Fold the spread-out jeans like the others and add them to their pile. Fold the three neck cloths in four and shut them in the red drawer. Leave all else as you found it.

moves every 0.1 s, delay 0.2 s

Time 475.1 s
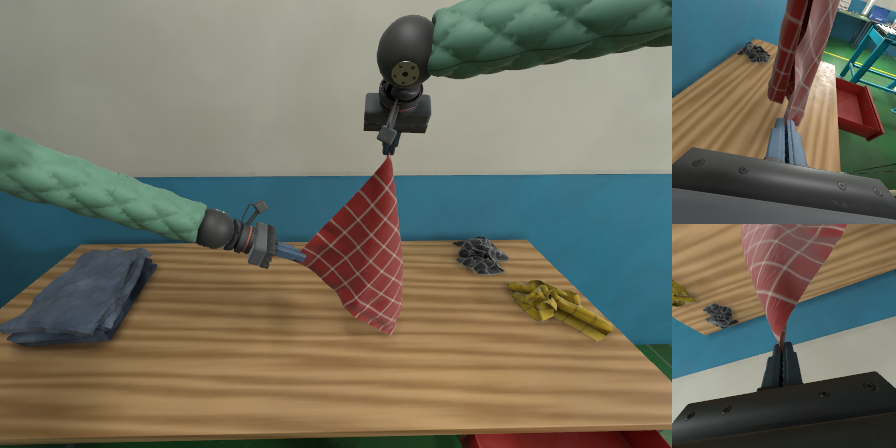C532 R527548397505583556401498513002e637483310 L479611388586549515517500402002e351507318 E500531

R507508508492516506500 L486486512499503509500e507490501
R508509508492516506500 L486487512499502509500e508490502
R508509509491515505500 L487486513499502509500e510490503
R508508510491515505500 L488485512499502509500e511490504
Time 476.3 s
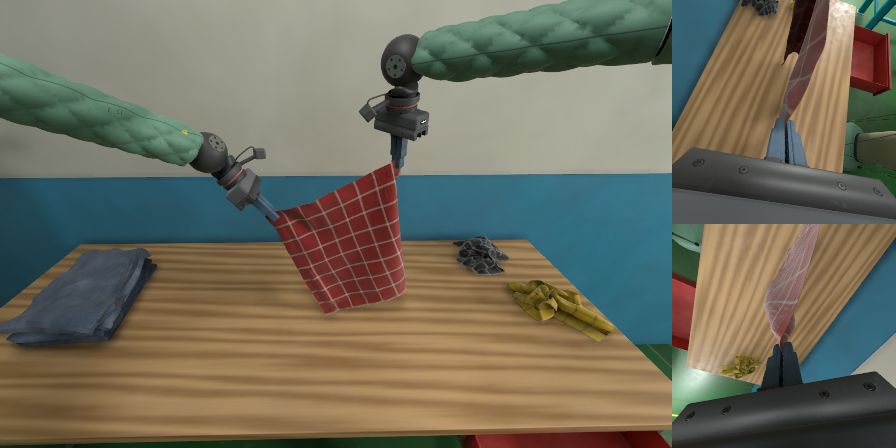C532 R536562411507599511437496578002e629491322 L461593406560580504507500400002e359488313 E500531

R505509509494516509500 L494485512499501509500e513504514
R505508509497515510500 L495485513500501509500e513504515
R505509508497515511500 L496484512500501510500e514505516
R505508508497515511500 L496483512500501510500e514506516
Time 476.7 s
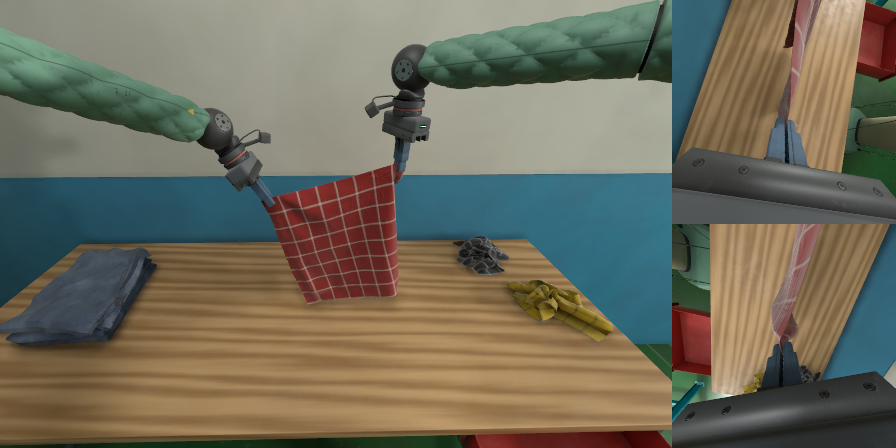C532 R538566415497600500457499590002e630496325 L458587412549587502504500400002e363486314 E500531

R504509509498515511500 L496484513500501509500e514508517
R503509509498515511500 L496484512500501509500e514508518
R504508509497515511500 L496484512500502509500e515509518
R503507508497514511500 L496485512500501508500e515510518
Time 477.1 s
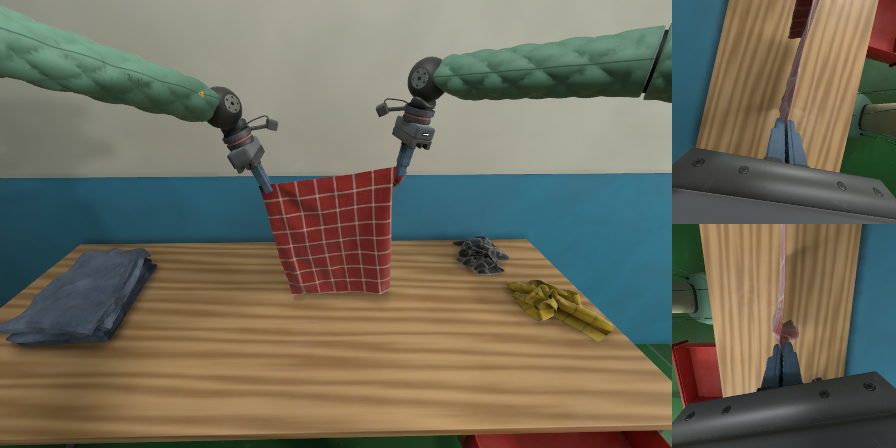C532 R540571420480598498479497598002e634503325 L456580418536593501502500400002e366486317 E500531

R502506505498511508500 L498489508500501507500e513510517
R502502503499507505500 L498491504500500505500e510508514
R500500500 L498495501
hold
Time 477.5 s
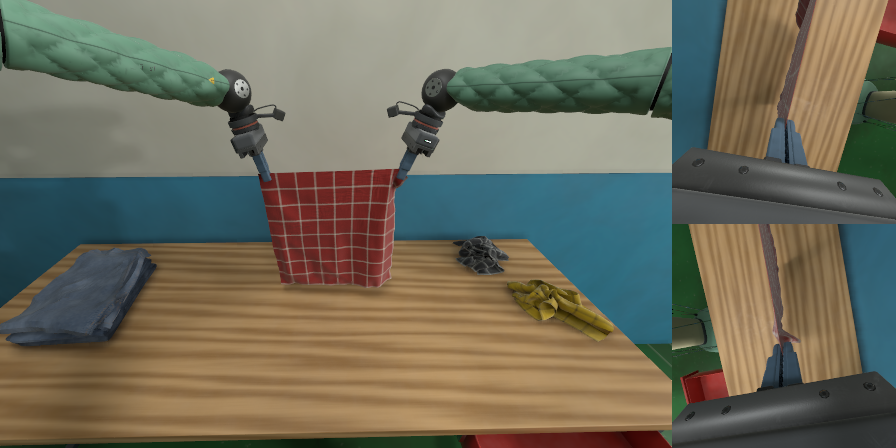C532 R541574423467594500498500600002e639509324 L455575423525597500501500400002e370487320 E500531

R499498498500500500500
hold
hold
hold
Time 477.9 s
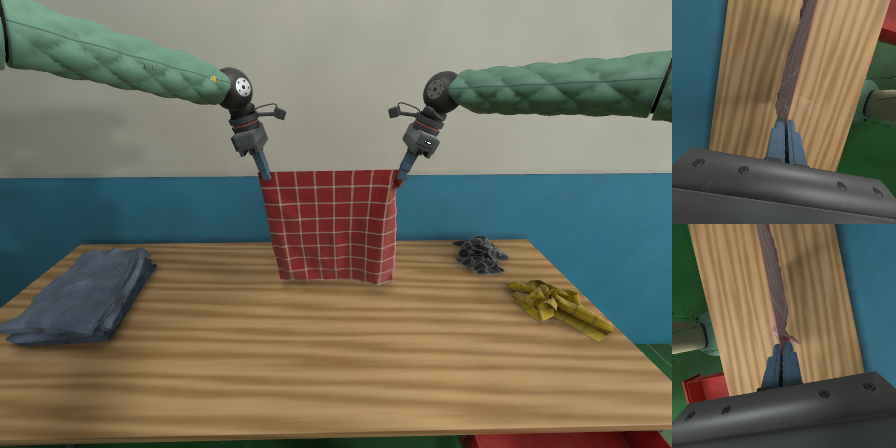C532 R541575423466594500499500600002e640510324 L454575423524597500501500400002e370487321 E500531

hold
hold
hold
hold
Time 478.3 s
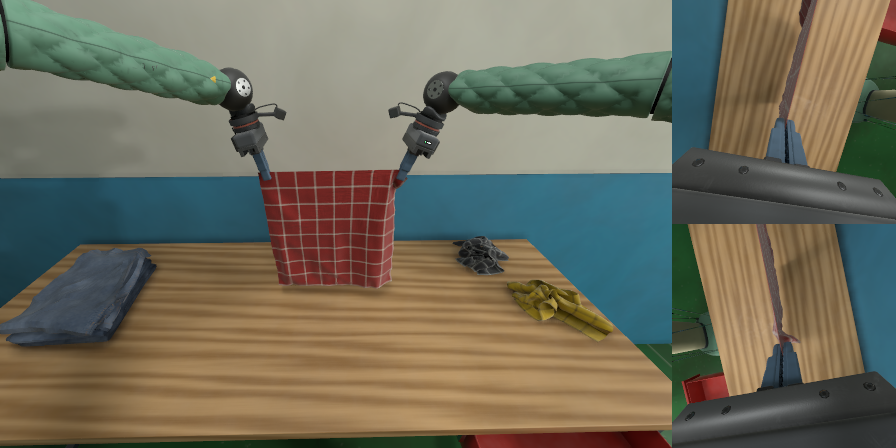C532 R541575423466594500499500600002e640510324 L454575423524597500501500400002e370487321 E500531

hold
hold
hold
hold
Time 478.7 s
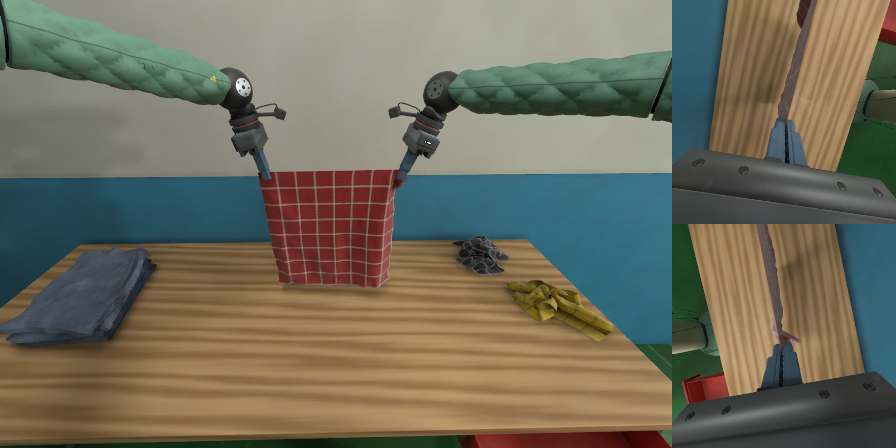C532 R541575423466594500499500600002e640510324 L454575423524597500501500400002e370487321 E500531

hold
hold
hold
hold
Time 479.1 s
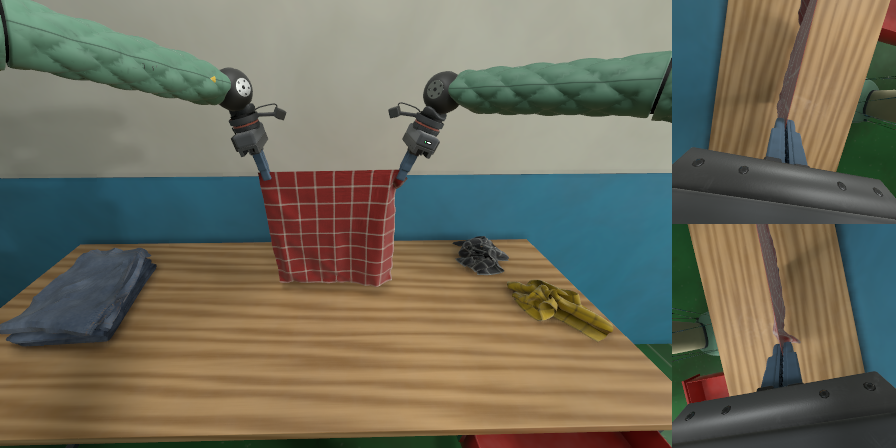C532 R541575423466594500499500600002e640510324 L454575423524597500501500400002e370487321 E500531

hold
hold
hold
hold
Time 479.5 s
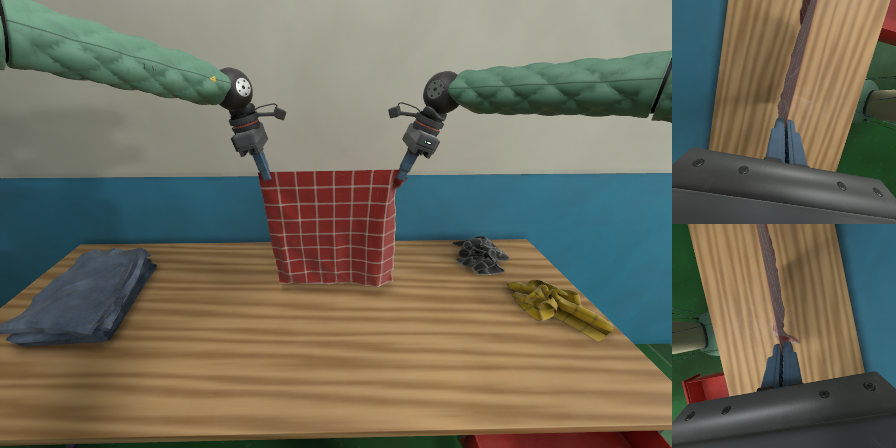C532 R541575423466594500499500600002e640510324 L454575423524597500501500400002e370487321 E500531

hold
hold
hold
hold
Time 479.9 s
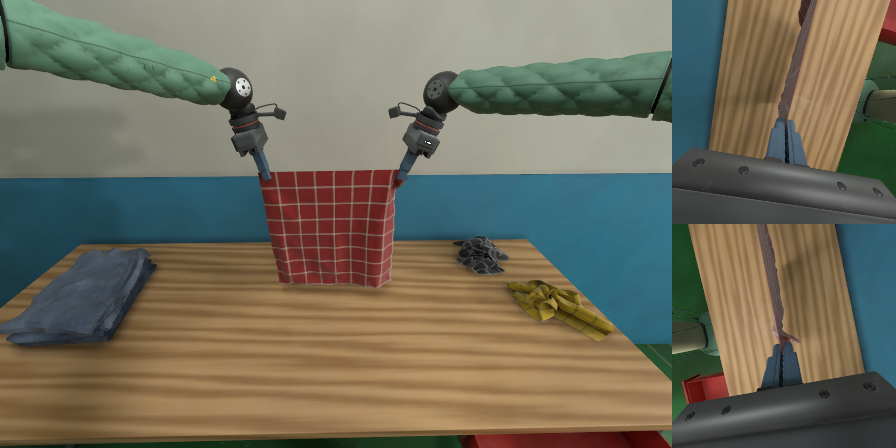C532 R541575423466594500499500600002e640510324 L454575423524597500501500400002e370487321 E500531

hold
hold
hold
hold
hold
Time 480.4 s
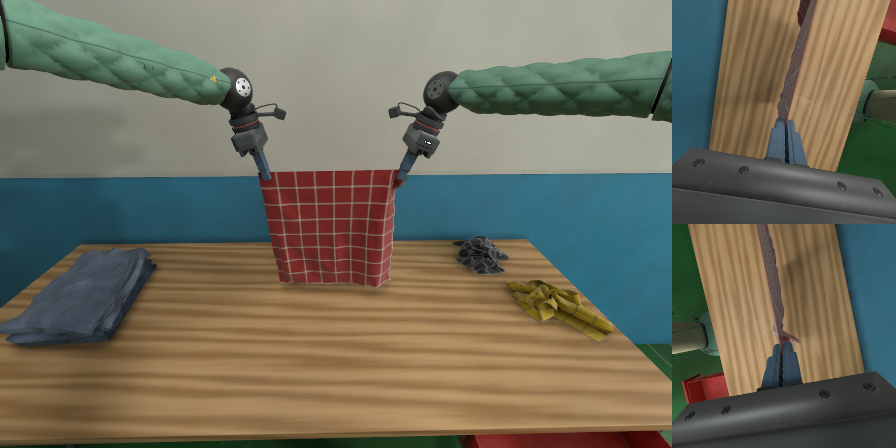C532 R541575423466594500499500600002e640510324 L454575423524597500501500400002e370487321 E500531

hold
hold
hold
hold
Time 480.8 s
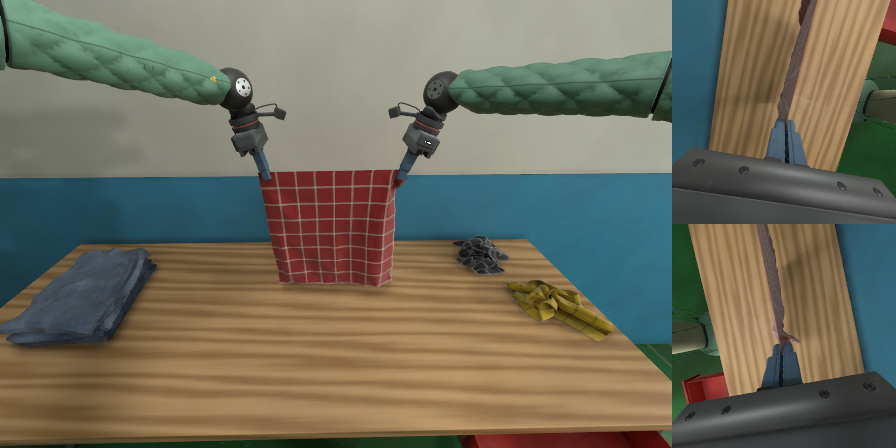C532 R541575423466594500499500600002e640510324 L454575423524597500501500400002e370487321 E500531

R500499499500500497500 L499499498e504511511
R501500499500500494500 L499501499e501515512
R500502499501500490500 L499503499e501517513
R500503499501500487500 L498503499e501517512
R501503499500501486500 L498503498500501501500e501517512
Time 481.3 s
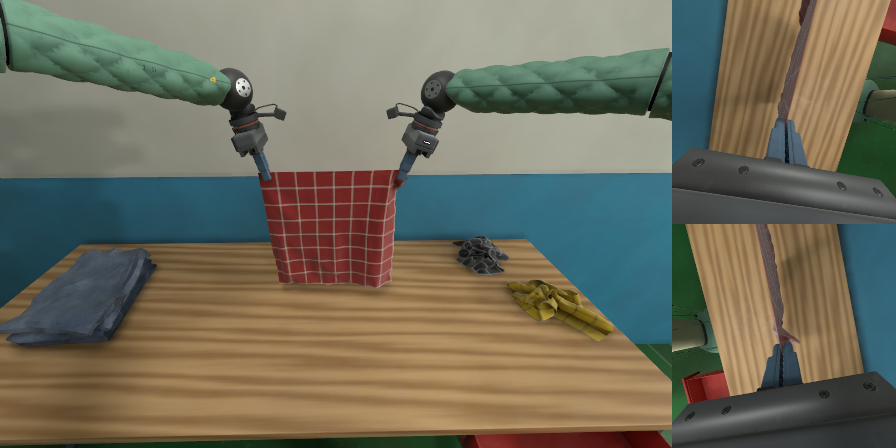C532 R541575424469595500499500600002e638508325 L454575423524597500501500400002e369489322 E500531

R501502499500501486500 L499503498e501517513
R501503498500500486500 L499503499e501517512
R502503498500500486500 L500502499e501518512
R502502499500500488500 L500503499e501517511
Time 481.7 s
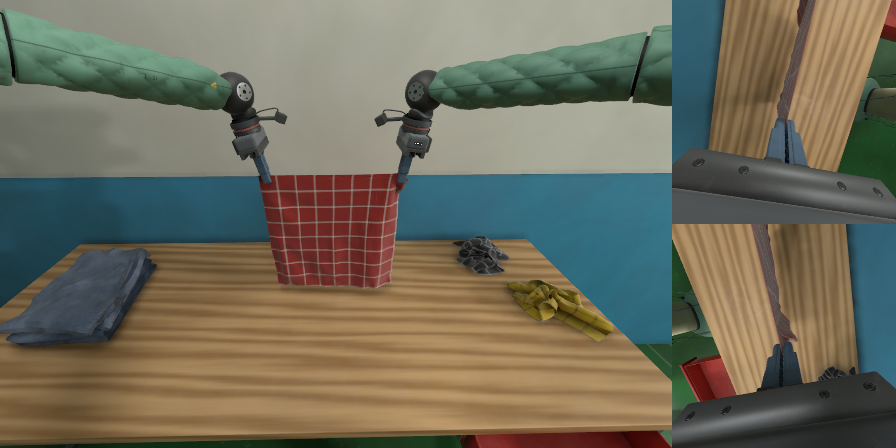C532 R542577424489599500499500600002e630501327 L454577423523597500500500400002e367494323 E500531

R501500499500500492500 L500501499500500501500e502515511
R501499498501500496500
R502499498
R502499498500500500500
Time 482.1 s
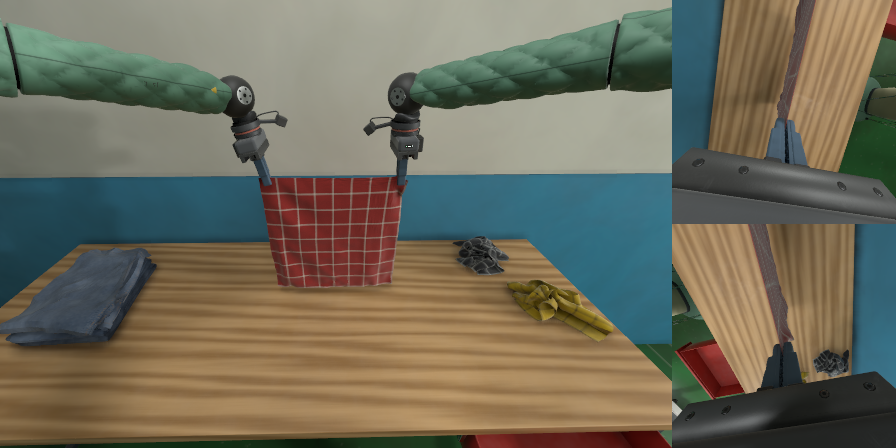C532 R542579424506600500499500600002e622496330 L454579424522597500500500400002e365498324 E500531

hold
hold
hold
L500499499
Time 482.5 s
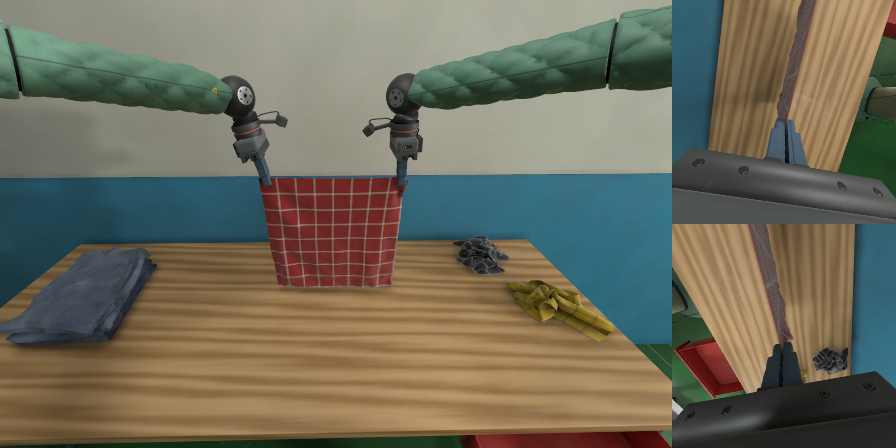C532 R543579424507600500499500600002e622496330 L454579424522598500500500400002e365498324 E500531

R500498499 L500499499
hold
hold
hold
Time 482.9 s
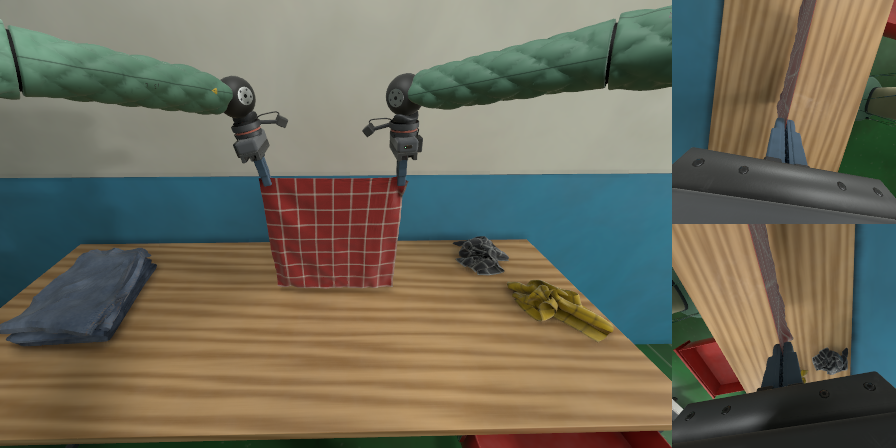C532 R543579424507600500499500600002e622496330 L454579424522598500500500400002e365498324 E500531

hold
hold
hold
E500502
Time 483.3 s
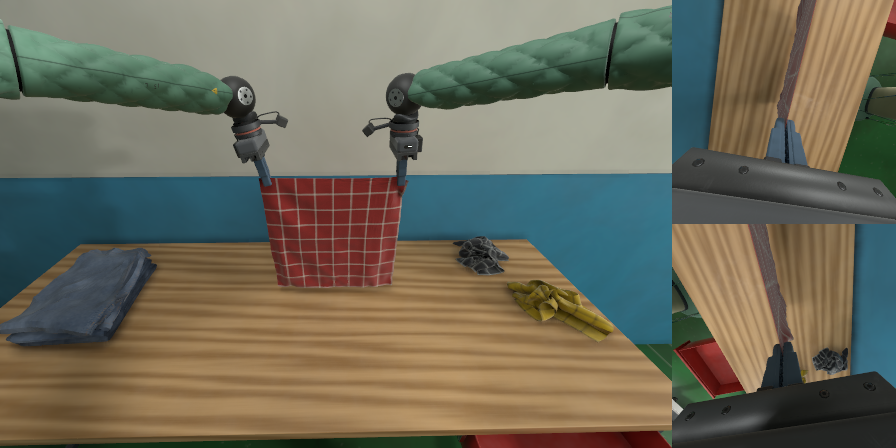C532 R542579424507600500499500600002e622496330 L454579424522598500500500400002e365498324 E500531

E500519
E500546
E500572
E500583
E500571
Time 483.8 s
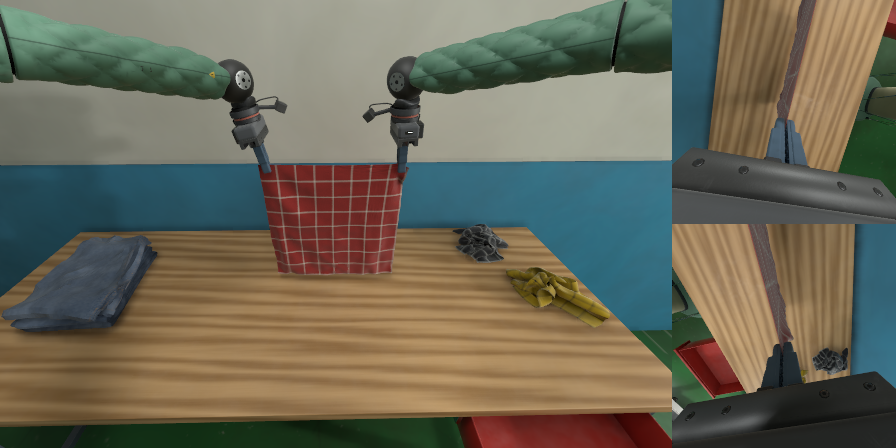C536 R542577424507600500499500600002e622494330 L454577424522598500500500400002e365497325 E500535

hold
hold
hold
hold
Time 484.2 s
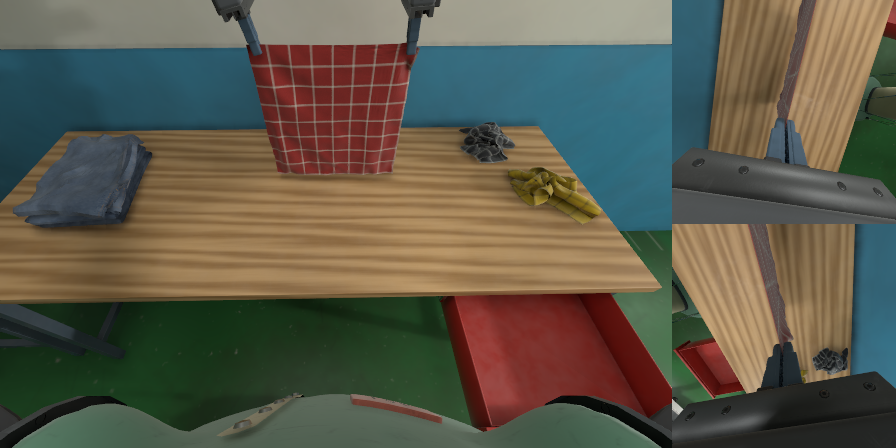C554 R542570428507600500499500600002e622488334 L454571428522598500501500400002e365490328 E500553

hold
hold
hold
R501501499500500497500 L500501499
R501504500500500493500e485510514 L500504499500500502500
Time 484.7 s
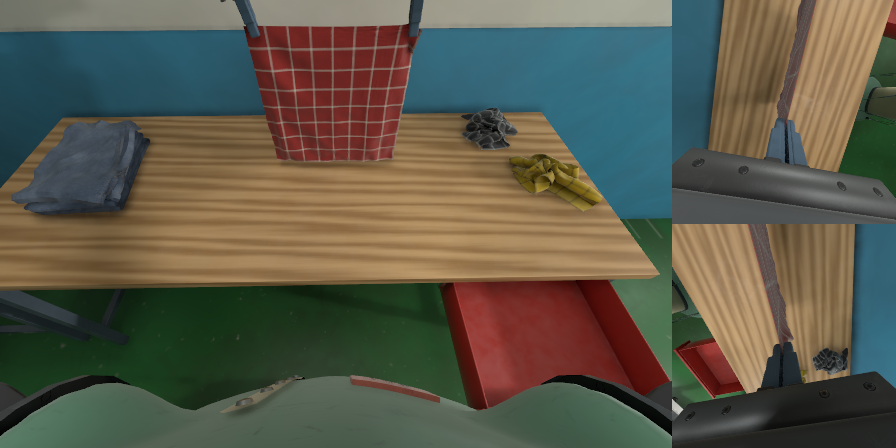C555 R542570428507600500499500600002e622487334 L454570428522598500501500400002e365490328 E500554

R501507500500500489500e481513518 L499507499500500503500e509510512
R502510499500500487500e476509518 L500508499500500503500e507513513
R501510497501500489500 L499509497500500503500e504516512
R501509494501500493500 L499508494e501516510
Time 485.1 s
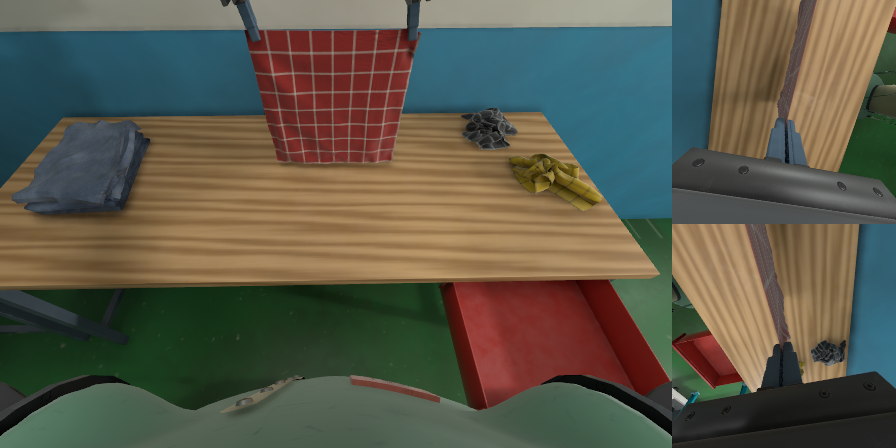C555 R543573428519598500499500600002e618488337 L454573428519598500501500400002e366490330 E500554

R501508488e499516509 L500508488
R501508482e509524508 L501506482
R503508477 L502507477
R503507474 L502507474
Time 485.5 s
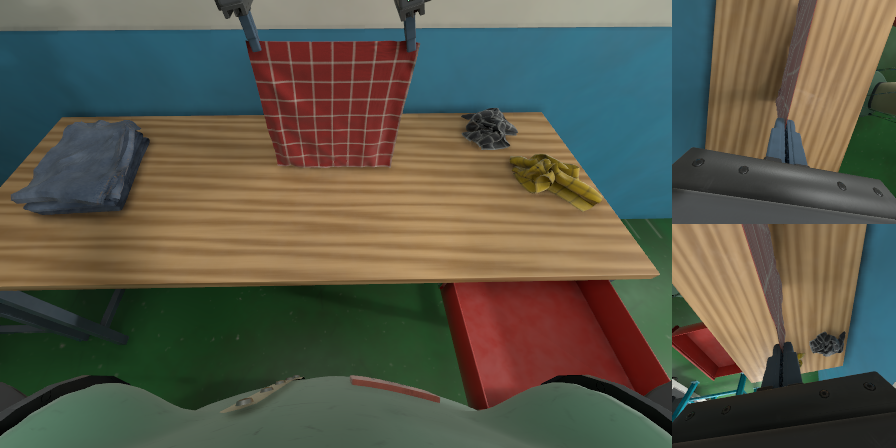C555 R543577425528596501499499600002e616489339 L454578425517598500501500400002e364494330 E500554

R501509471 L501508471
R500509470 L500509470
R500510471e505504500 L500510471
R501511471e504503500 L500511471500500500500
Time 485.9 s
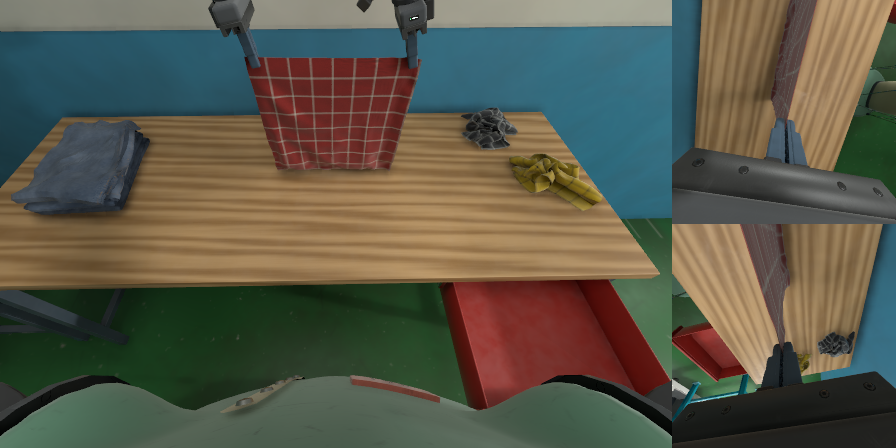C555 R543581414527596501499499600002e622492337 L454581414517598500501500400002e358493326 E500554

R501512472e504505500 L501511472
R501512474e503508502 L501513474
R502515473e504508502 L501515473
R502516473e503507502 L501516473
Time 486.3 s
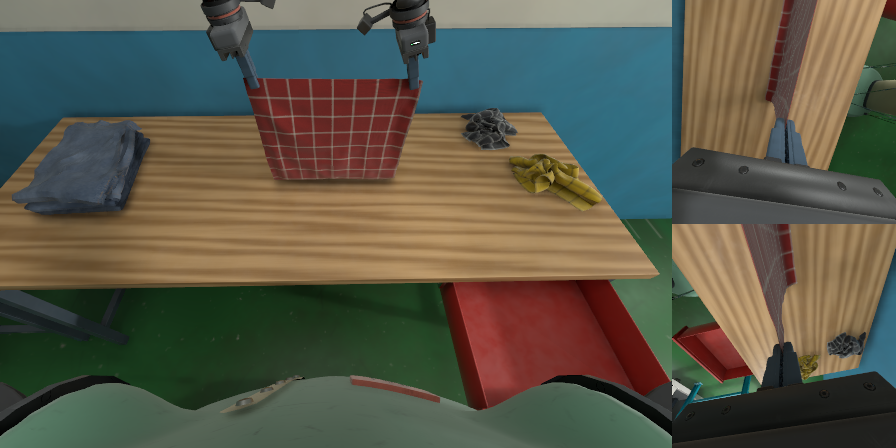C555 R543587402527596501499499600002e627492334 L454587402518598500501500400002e354494322 E500554

R501517474 L501517473e491520502
R501518474 L501517473e489525503
R501519474 L500518474
R501519473 L500519474
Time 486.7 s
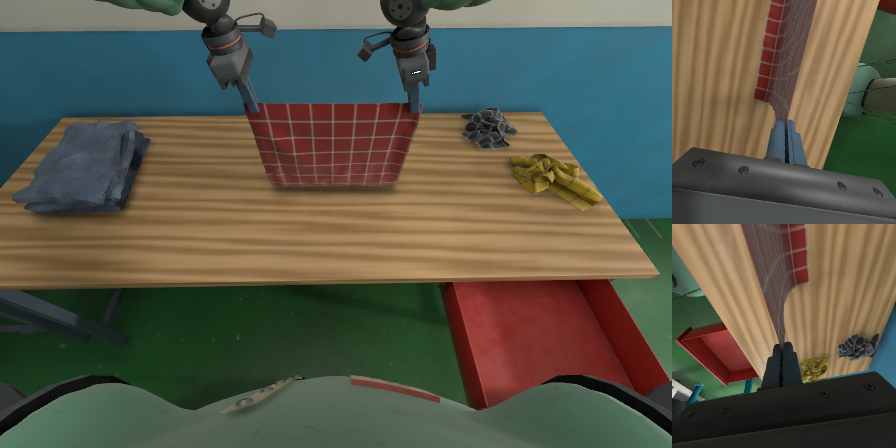C555 R543595391527596501499499600002e630493333 L454595391517598500501500400002e349497319 E500554

R501519474 L501519474
R502519475e505521507 L501519474
R502519475e509529508 L501518476e497514504
R502521475e507526507 L501520476e492525504
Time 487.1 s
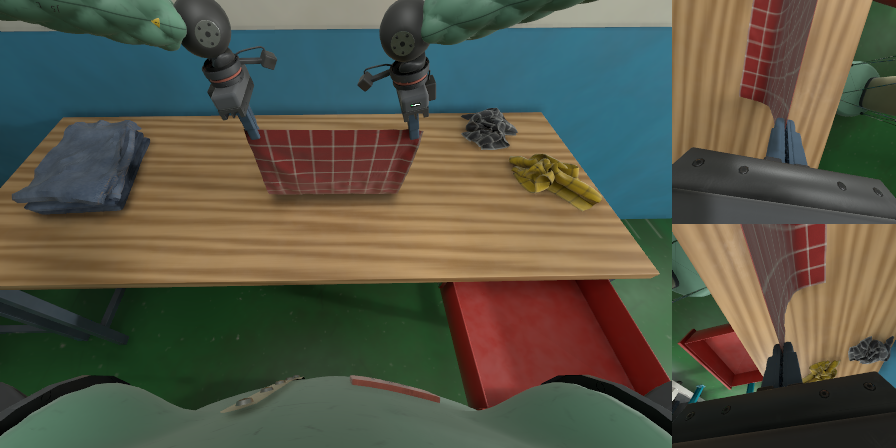C555 R543604380527596501499499600002e633496333 L454604380517598500501500400002e345502318 E500554

R501521476e502518506 L501520476e492525504
R500520476e499513506 L500520476e495519504
R500520477e498512506 L500521476e493526504
R501520477e498513507 L500521476e493529503
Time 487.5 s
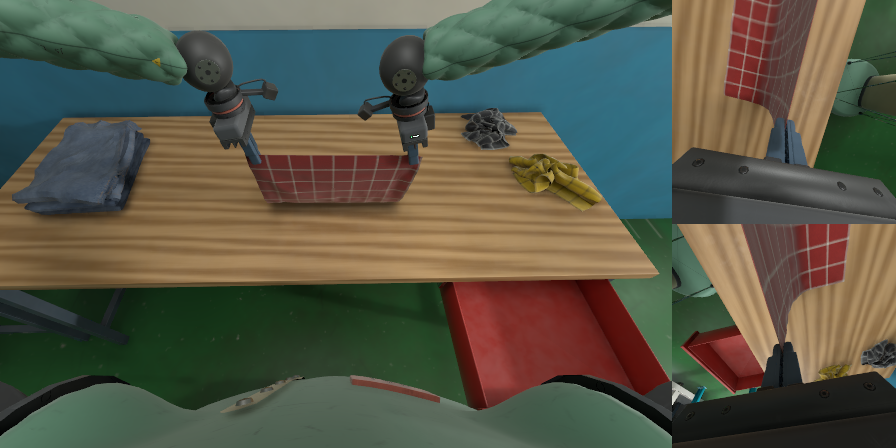C555 R543613370527596501499499600002e636505334 L454613370517598500501500400002e340510317 E500554

R501522477e499514507 L500522476
R501521478e498516507 L501520479e496522504
R502518481e503524506 L501517482e495528503
R501511488e507528504 L501511487e497520503
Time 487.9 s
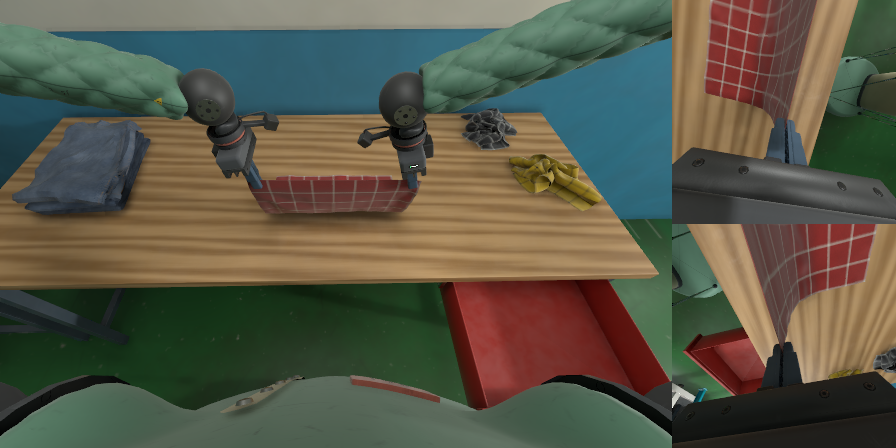C555 R543623361527596501499499600002e637509336 L454623360518598500501500400002e337519317 E500554

R501505493e505520503 L501505493
hold
hold
R501499499
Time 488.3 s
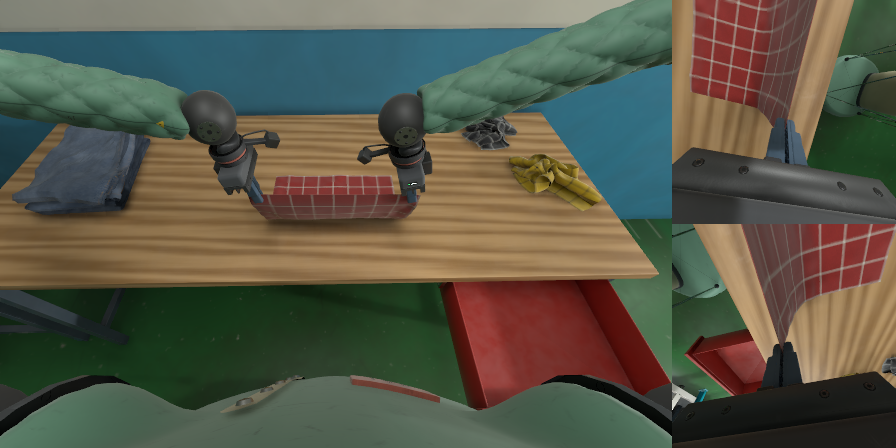C555 R543628356527596501499500600002e639518337 L454628356517598500501500400002e334526316 E500554

hold
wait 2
R501500500
hold
R502499499
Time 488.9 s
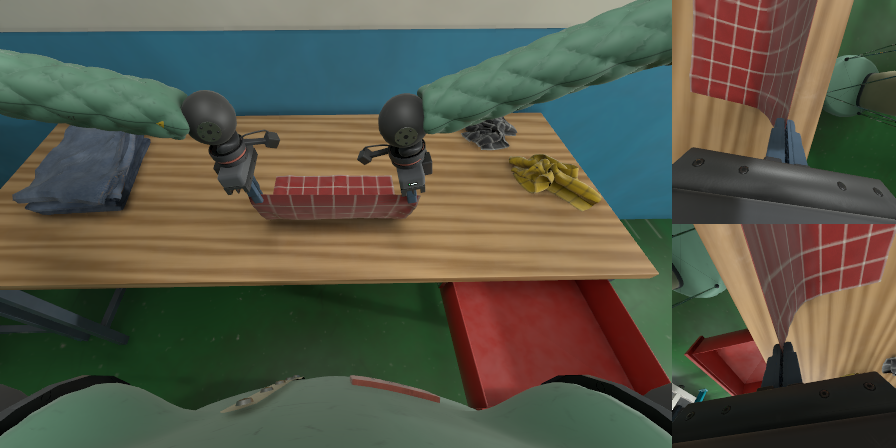C555 R543628356527596501499500600002e639518337 L454628356517598500501500400002e334526316 E500554

hold
hold
hold
hold
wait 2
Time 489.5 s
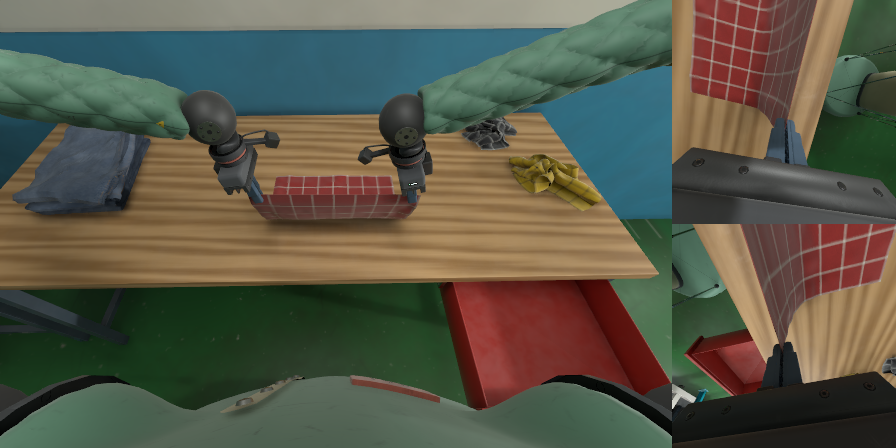C555 R544628356527596501499500600002e640518337 L454628356518598500501500400002e334526316 E500554

hold
R500497506499500500500 L500498506
R500496514498500500500 L500496514498500500500
R500496523497501500500 L501496523497500500500
R500496529497500500500 L501496529497500501500
R501497531497500500500e489502508 L500497530497500501500
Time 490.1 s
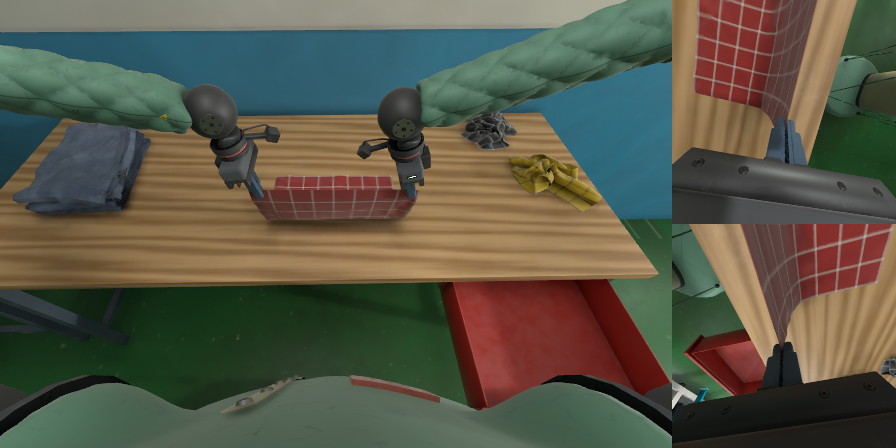C555 R543627361527596499499502600002e639518338 L454627361518598498501498400002e335526317 E500554

R501498529497500500500 L500499528496500500500e514501516
R500501527496500500500 L500502527496500500500
R500506525495500500500 L501506526495500500500
R501514524495500500500 L501513525495500500500
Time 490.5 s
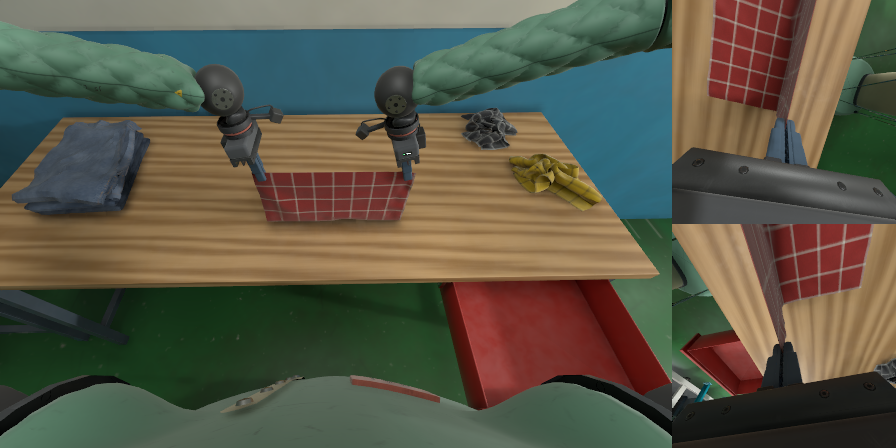C555 R543627374527596493499508600002e636518339 L454627373517598492501492400002e340526322 E500554

R501519524495500500500 L501518524495500500500
R500524524495500500500e480521517 L500523524495500500500
R500525523495500500500e479522517 L500525523495500500500
R500524521495500500500e480524516 L499524521495500500500
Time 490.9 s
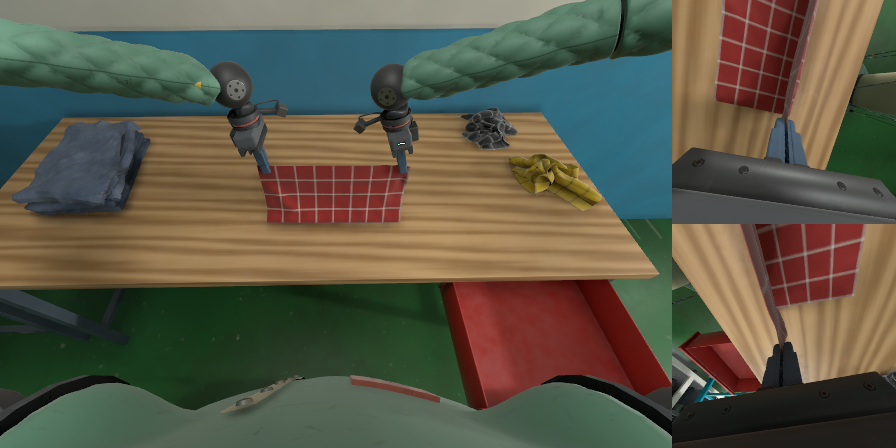C555 R543634385527595485499516599002e631524344 L454634385517597484501484401002e345530329 E500554

R501523519495500500500e480524515 L500522519495500500500
R501521518495500500500e480523514 L501521518495500500500
R501519518494500500500e479524514 L501519518494500500500
R501518517494500500500 L500517517494500500500
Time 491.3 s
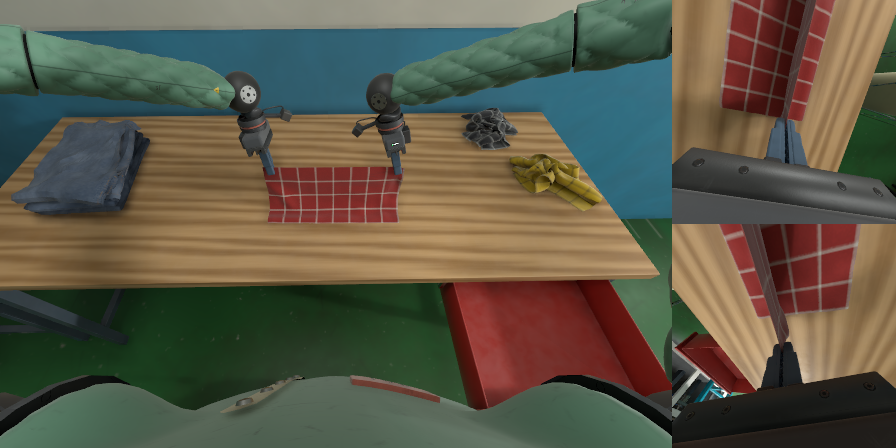C555 R543645395528593477499525597002e624531349 L454645394518595476501475403002e352537335 E500554

R500519516493500500500 L500518516493500501500
R500519516493500500500 L500519516493500501500
R500518515494500500500 L501518515494500500500
R501516514494500500500 L500517513494500500500
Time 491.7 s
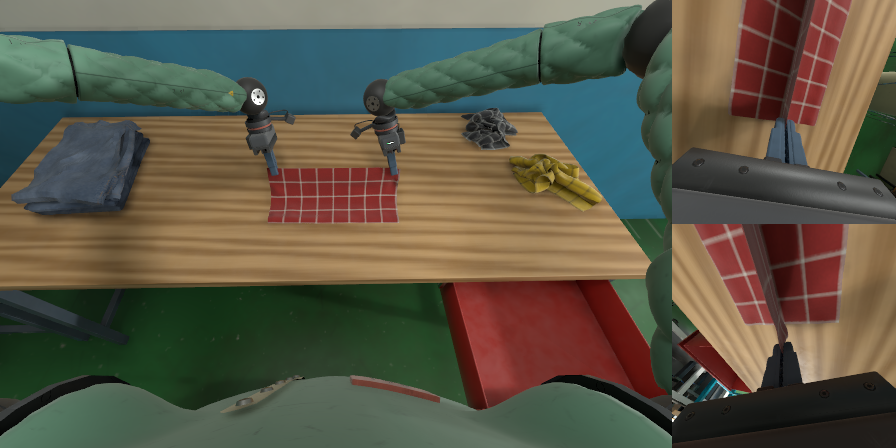C555 R543654403527590467499535594002e617540354 L454654402517592466501465406002e360545342 E500554

R501515512493500500500e473522511 L500515512493500500500
R500514510493500500500e472523511 L501514511493500500500
R500513510494499499500 L500512510494500500500e526522514
R501512508494499499500 L500511508494500500500e527520514
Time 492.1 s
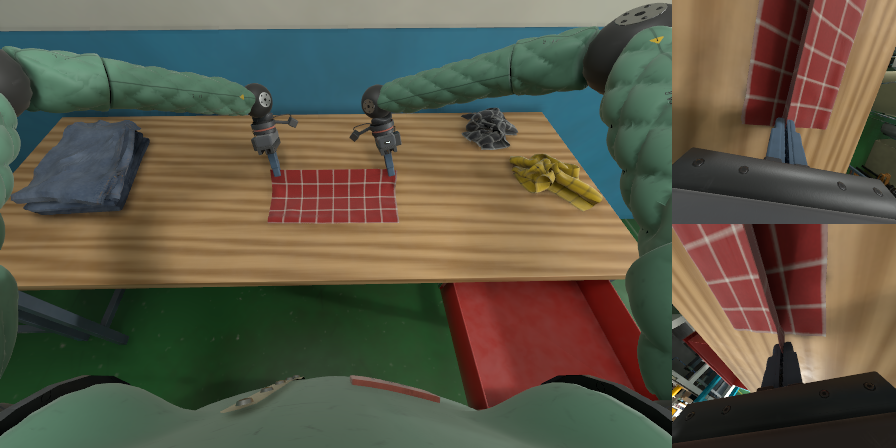C555 R543661409527586457499545590002e610548357 L454662408518588456501456410002e368552347 E500554

R501510507494500500500 L500510507494500500500
R501510506494500500500 L501511506494500501500
R501510505494500500500 L501509506494500501500
R500507504495500500500 L501506503495500500500
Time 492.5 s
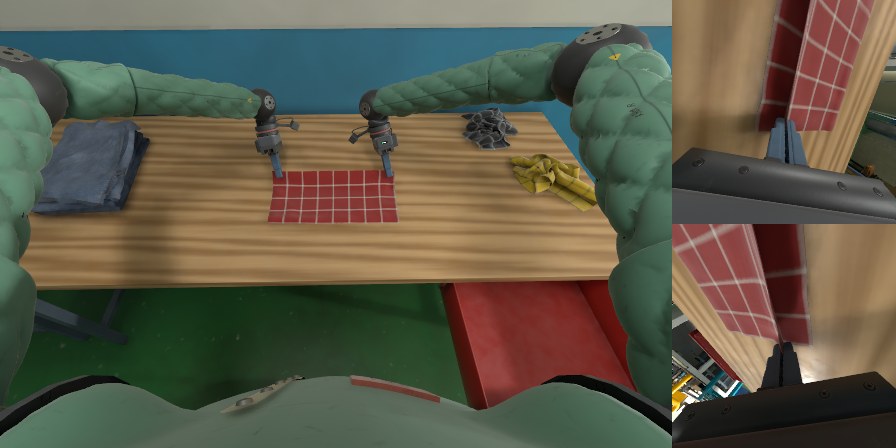C555 R543667413528581449499553585002e602555359 L454668412518583448500447415002e375559350 E500554

R501504501497500500500 L500504501496500500500
R500500500
hold
R501498499500500500500
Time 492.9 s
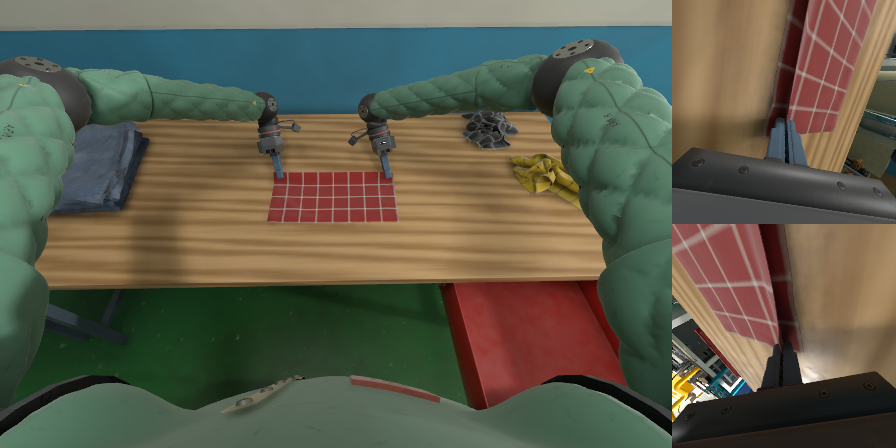C555 R543670414528578444499558581002e598561360 L454671414518580442501441419002e381564352 E500554

hold
hold
hold
hold
R500499498500500500510 L500498499500500500510
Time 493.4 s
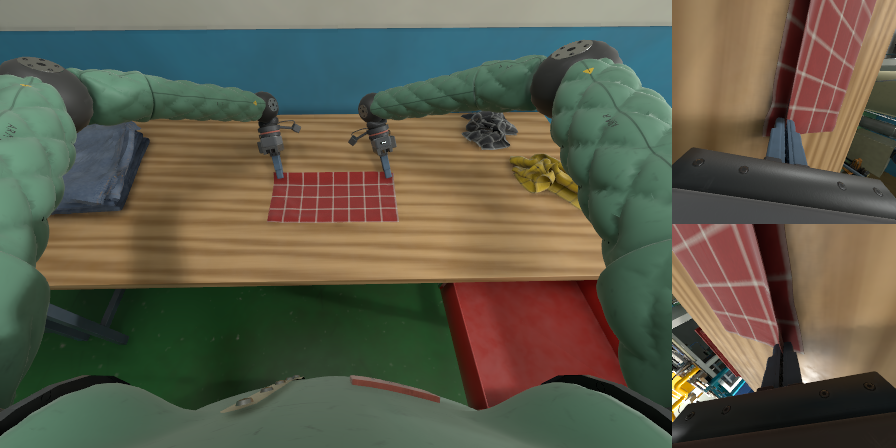C555 R543670415528578444499558581002e597561361 L454671414518580442501441419002e381564353 E500554

R501499498500500500507 L500498499500500500507
R501498499
hold
hold
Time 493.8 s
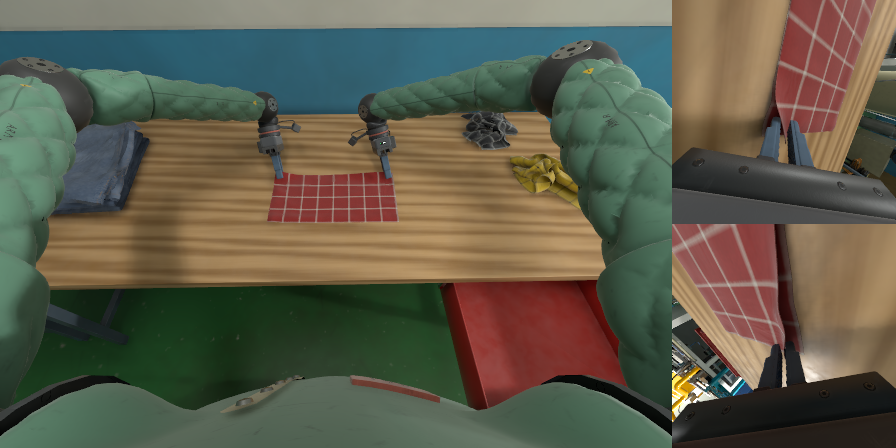C555 R543670415528578444499559581011e597561361 L453671414518580442501441419010e381564353 E500554

hold
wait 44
R501499499500500500507 L501498499500500500507
hold
L500499499
